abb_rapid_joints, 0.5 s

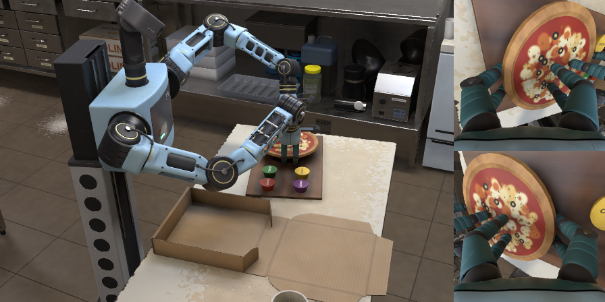R joints 60 -10 -49 67 57 -93 143, 485 150 51, -5 42 -91, 9 -90 -42, 65, tips 19 -40 131, 19 41 131, -19 41 131, -19 -40 131. L joints -50 117 37 102 -52 59 -66, 472 268 51, 4 -42 -91, 9 -90 42, 66, tips 19 40 131, 19 -42 131, -19 -41 131, -19 40 131. Torso joints 565. Base. Camera 585 -1368 961, -17 84 -51, 98 17 -5
T_ROB_R: MoveAbsJ [59.9,-9.6,-49.2,67.1,56.9,-93.2,142.7], vmax, fine, tool0;
T_ROB_R: g_MoveTo 64.6;
T_ROB_R: Set_thumb [18.6,-39.8,131.3];
T_ROB_R: Set_index [18.6,41.1,131.1];
T_ROB_R: Set_middle [-18.6,41.4,131.2];
T_ROB_R: Set_ring [-18.6,-39.9,131.4];
T_ROB_L: MoveAbsJ [-49.9,117.3,36.6,101.8,-51.7,58.6,-66.4], vmax, fine, tool0;
T_ROB_L: g_MoveTo 65.5;
T_ROB_L: Set_thumb [18.6,40.1,131.2];
T_ROB_L: Set_index [18.6,-41.6,131.1];
T_ROB_L: Set_middle [-18.6,-41.5,131.1];
T_ROB_L: Set_ring [-18.6,39.7,131.3];
Set_torso [564.7];
Set_base [0.0,0.0,0.0];

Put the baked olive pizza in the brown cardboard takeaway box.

T_ROB_R: MoveAbsJ [63.7,-11.0,-46.9,67.1,58.1,-97.0,144.4], vmax, fine, tool0;
T_ROB_R: g_MoveTo 60.6;
T_ROB_R: Set_thumb [18.6,-40.0,131.3];
T_ROB_R: Set_index [18.6,37.4,131.2];
T_ROB_R: Set_middle [-18.6,35.9,131.2];
T_ROB_R: Set_ring [-18.6,-40.0,131.5];
T_ROB_L: MoveAbsJ [-44.9,116.9,37.4,102.0,-50.3,63.5,-64.6], vmax, fine, tool0;
T_ROB_L: g_MoveTo 49.4;
T_ROB_L: Set_thumb [18.6,39.6,131.4];
T_ROB_L: Set_index [18.6,-36.7,131.1];
T_ROB_L: Set_middle [-18.6,-36.5,131.1];
T_ROB_L: Set_ring [-18.6,40.1,130.9];
Set_base [0.1,-0.1,0.0];
